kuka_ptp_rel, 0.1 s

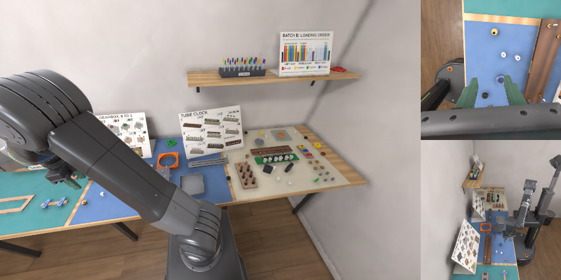R joints -68 41 73 0 66 -30, 323 490 196, 0 0 -100, 99 15 0, 44. Torso joints 495. Base. Head -9 41. Camera -86 -10 723, 74 -11 -66, -15 -99 0

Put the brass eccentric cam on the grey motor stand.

PTP_REL {A1 -0.20, A2 0.93, A3 -0.54, A4 -0.07, A5 -0.18, A6 -3.72}
